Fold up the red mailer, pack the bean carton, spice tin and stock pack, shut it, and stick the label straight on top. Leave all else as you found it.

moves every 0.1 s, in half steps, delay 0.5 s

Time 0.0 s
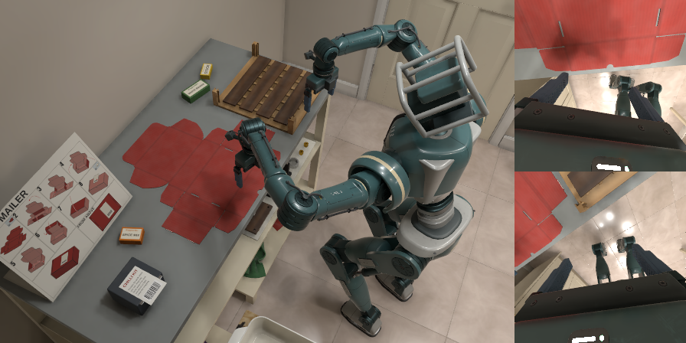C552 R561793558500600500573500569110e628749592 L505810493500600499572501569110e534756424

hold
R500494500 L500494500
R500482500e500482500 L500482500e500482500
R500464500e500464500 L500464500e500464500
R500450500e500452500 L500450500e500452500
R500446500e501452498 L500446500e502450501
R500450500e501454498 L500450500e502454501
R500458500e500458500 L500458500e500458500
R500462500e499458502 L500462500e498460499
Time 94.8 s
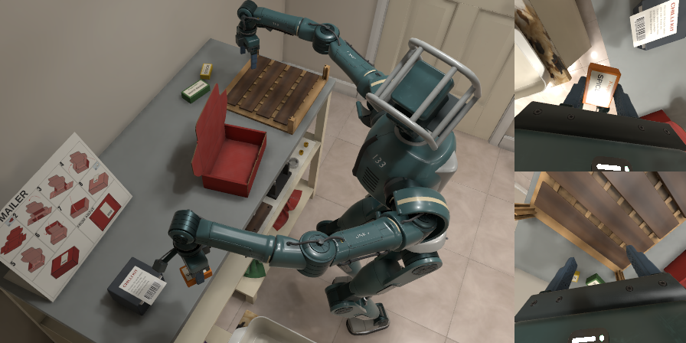C552 R495808630500600500547500412091e564758601 L475787392500600500445500584049e548748389

B485471547
B486474542
B488478536
B490481530
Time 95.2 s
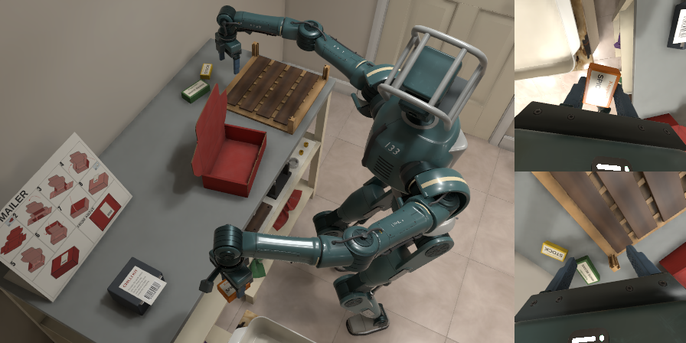C552 R479808622500600500560500420091e554758604 L497787384500600500433500574049e567748391

B492485524
B494489518
B495493512
B498496505
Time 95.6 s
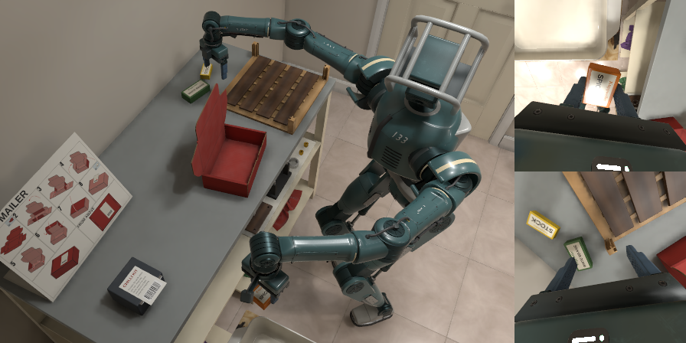C552 R466808613500600500571500429091e541758606 L518787380500600500423500564049e589748398

B503495501
B511488500
B518480500
B523473500
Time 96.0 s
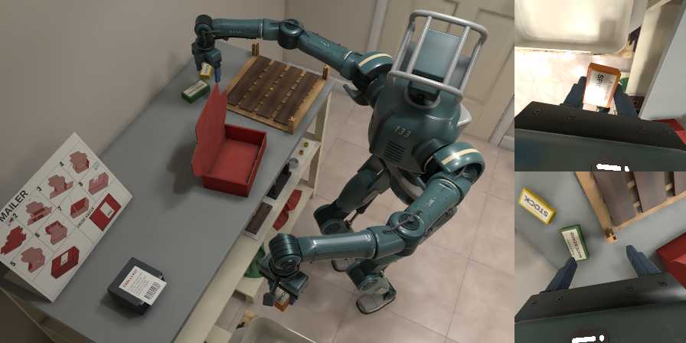C552 R462808609500600500575500433091e537758606 L526787379500600500420500560049e596748402

B523472499
R500500500 B521475500
B515482500
B508490500
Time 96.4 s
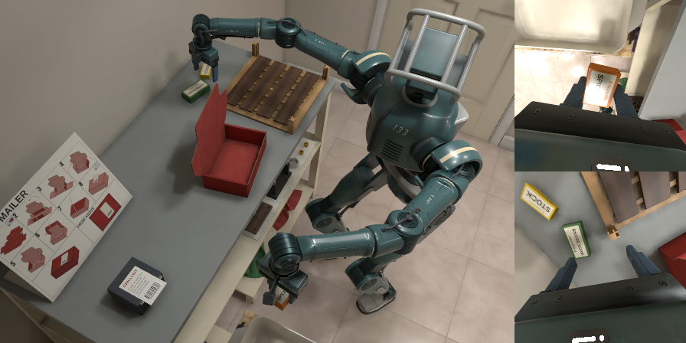C552 R456807611500600500575500434091e531758609 L522787381500600500419500559049e591748404

hold
hold
hold
hold
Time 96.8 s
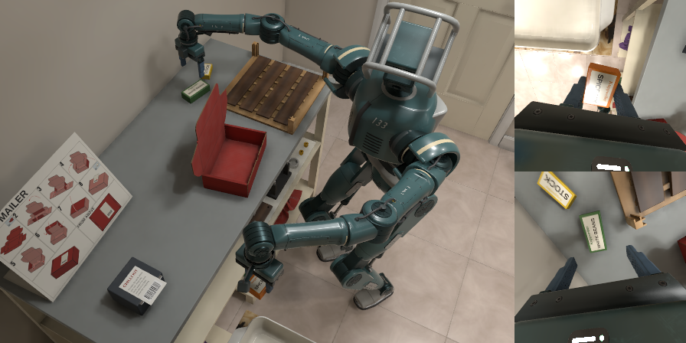C552 R444808618500600500575500434091e519758615 L509787388500600499420500559049e579748411

hold
hold
hold
R504528506
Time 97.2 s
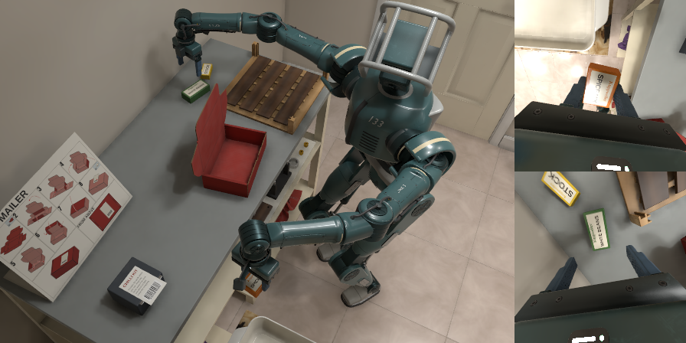C552 R444808618500600500575500434091e519758615 L509787388500600500420500559049e578748411

R509558511500502500500
R511574516
R510566514
R508540509
R503514503
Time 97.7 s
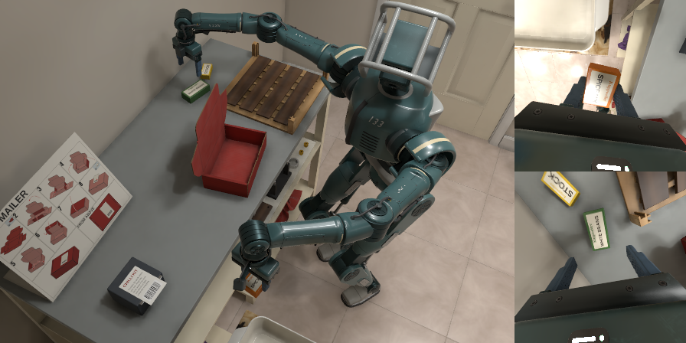C552 R444808618500600500575500434091e519758616 L509787388500600500420500559049e578748411

hold
hold
R500500500
hold
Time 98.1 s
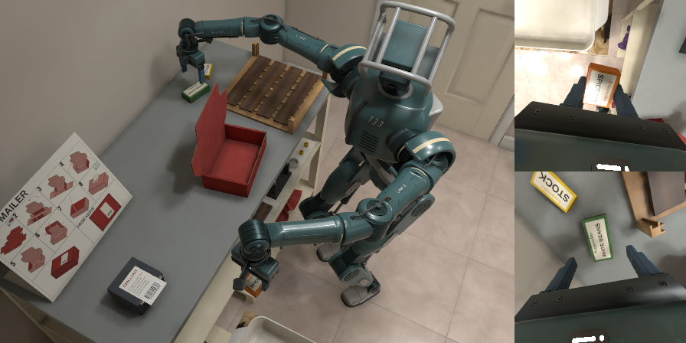C552 R446821621500600500574500433091e521762619 L509787388500600500420500559049e578748411

R502500501
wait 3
R497530501500504500500
R493558502
R493570502
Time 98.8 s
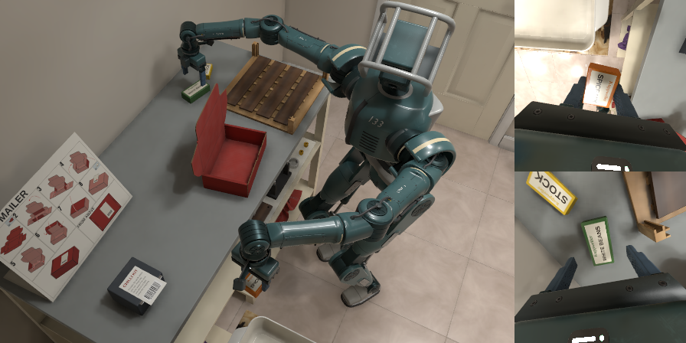C552 R446822622500600500574500433091e521763620 L509787388500600500420500559049e578748411

R497560501500502500491
R500548500
R500536500
R500520500
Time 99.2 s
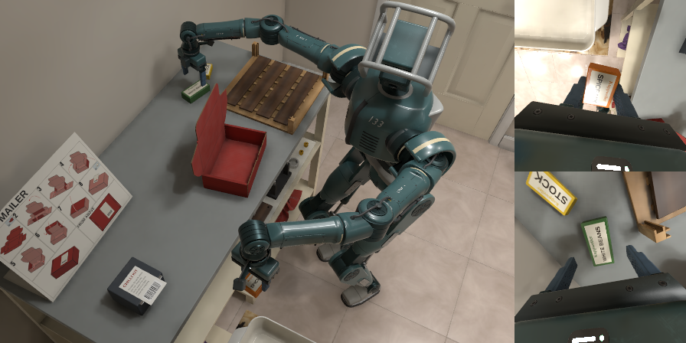C552 R446826622500600500573500432091e520765619 L509787388500600500420500559049e578748411

hold
R500500500
R500500500500500500465
hold
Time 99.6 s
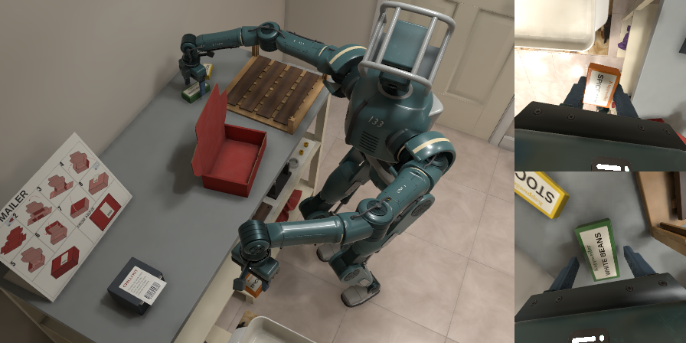C552 R445838622500600500572500431082e519770617 L509787388500600500420500559049e578748411

hold
hold
hold
hold
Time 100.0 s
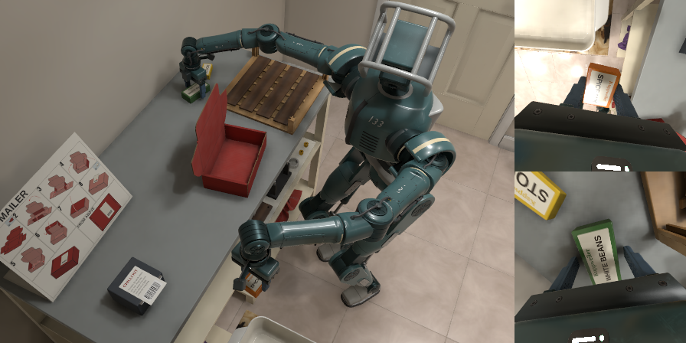C552 R445840622500600500572500431082e519770617 L509787388500600500420500559049e578748411

hold
R500500500500500500491
hold
hold
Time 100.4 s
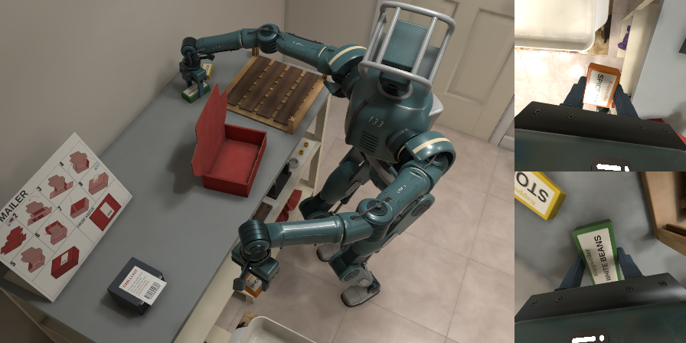C552 R445840622500600500573500431055e519770617 L509787388500600500420500559049e578748411

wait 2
R500482500
R500462500
R500440500
R503426499
R511410487500498500500
R519398475
R528394467500496500500
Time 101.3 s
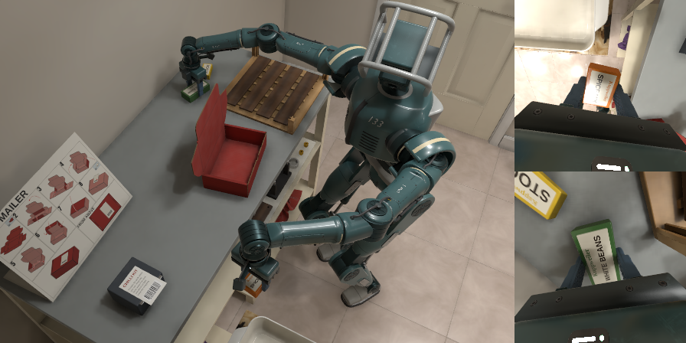C552 R445836622500600500572500431055e519769617 L508787388500600500420500559049e578748411

R532394462500496500500
R537398460500494500500e521468520
R540398454498490499500e520468515
R548406451499486497500
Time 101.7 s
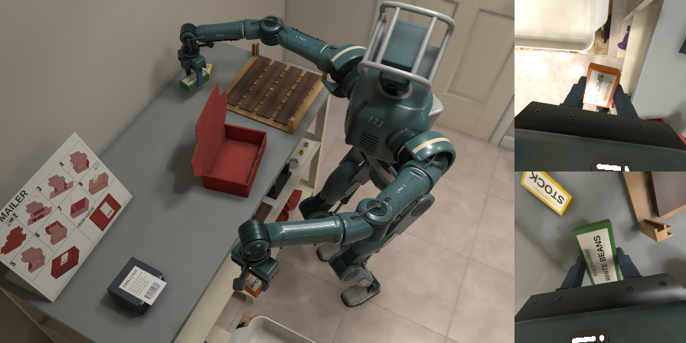C552 R447819619500600500573500432055e523762621 L509787388500600500420500559049e578748411

R554414446501484498500
R561424442501480498500
R568432436498474499500
R577448429498466499500
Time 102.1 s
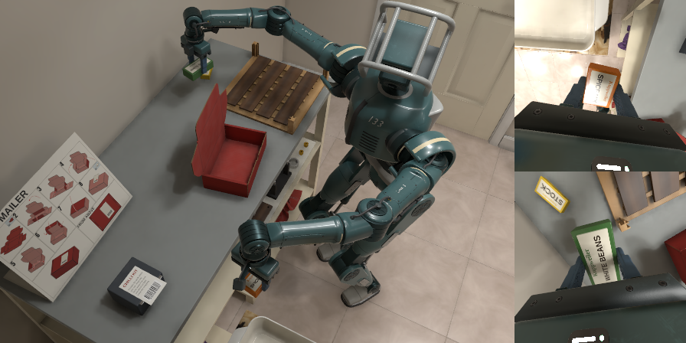C552 R454797611499600500576501435055e528756626 L508787388500600500420500560049e578748411

R582466424501460498500
R585488421501454498500
R583506420499448497500
R580524419499442497500e506504506
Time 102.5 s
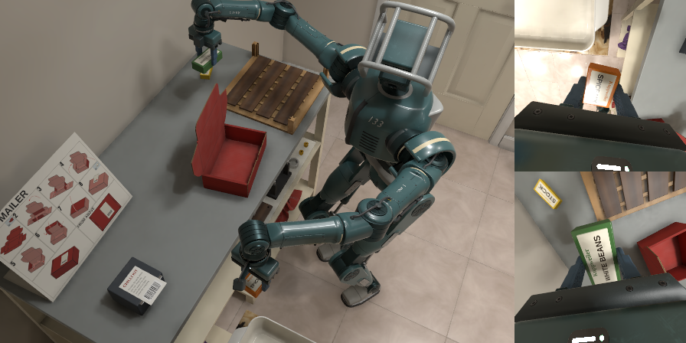C552 R467781600499600500585501447055e531753629 L509787388500600500420500559049e578748411

R574538417499438497500e503500503
R568548415499436497500
R560558415499432497500
R547566415501426498500
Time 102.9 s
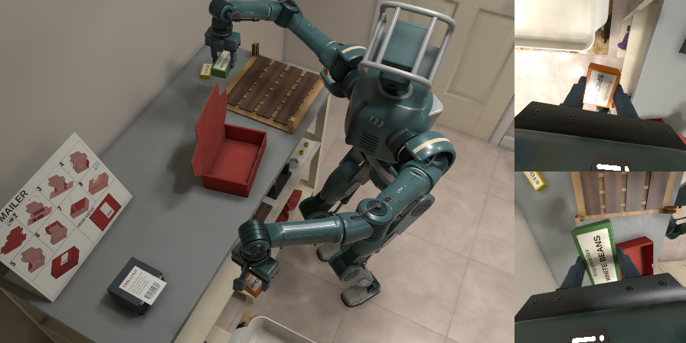C552 R484777584499600500597501476055e534754631 L509787388500600500420500559049e578748411

R533570414498424499500
R516572413498422499500
R502572412498422499500e451498446
R483570412500422500500e445496431
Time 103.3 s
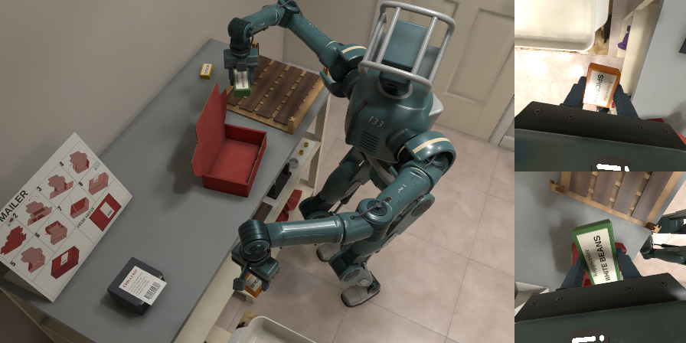C552 R498787567499600500598500521055e533754630 L509787388500600500420500559049e578748411

R461562413500426500500
R441556419498434499500
R434548427498442499500
R454528455497464501500
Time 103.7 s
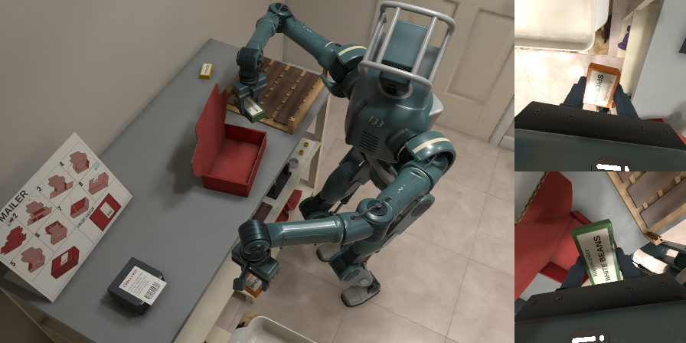C552 R502799552500600500577500564055e527754625 L509787388500600499420500559049e578748411

R481510481
hold
R500500500500500500500
R498506499
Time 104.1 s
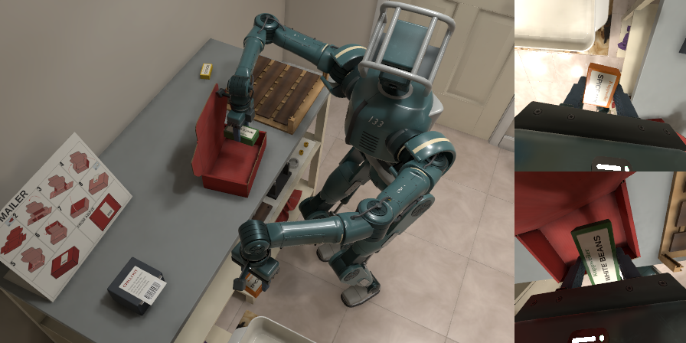C552 R491813534501600500533499594055e513755606 L508787388500600499420500559049e578748411

R492530497
R490556499501498498500
R492572499
R496574499e494524492
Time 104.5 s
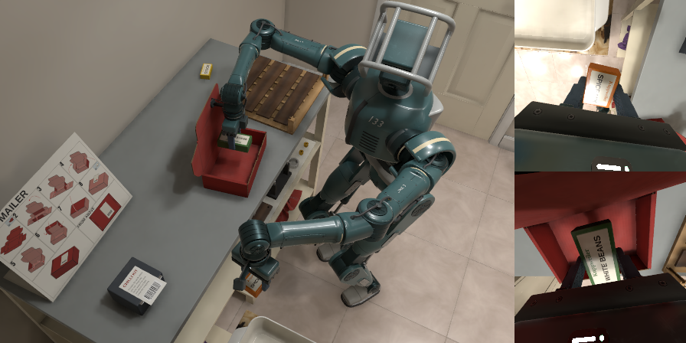C552 R489814531500600500527500596055e512756603 L509787388500600500420500559049e578748411

R500572500e496524494
R500566500e495522490
R500552500
R500536500
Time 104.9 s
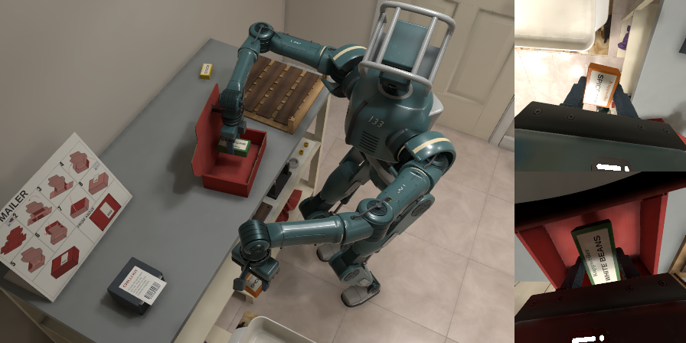C552 R488824531501600500526499597055e511760602 L508787388500600500420500559049e578748411

R500516500
hold
hold
R502508501499500502510
